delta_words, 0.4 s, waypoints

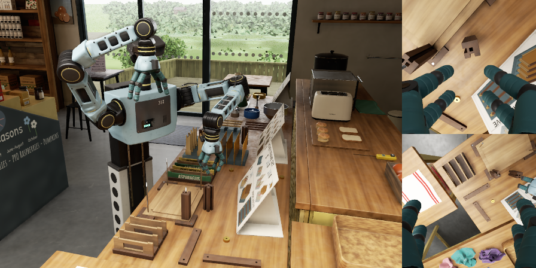R -183 293 1199, 0 100 0, 71 0 70, 112, tips 19 -66 131, 19 66 131, -19 66 131, -19 -66 131. L 47 671 1374, -2 100 0, 87 2 50, 35, tips 19 26 131, 19 -26 131, -19 -26 131, -19 26 131. Base. Camera 1676, 0 35 94, 100 0 0

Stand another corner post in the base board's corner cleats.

R away 1 tipaway 0 L right 110 down 6 away 129 tipright 1 close 1t500500500i500500500m500500500r500500500
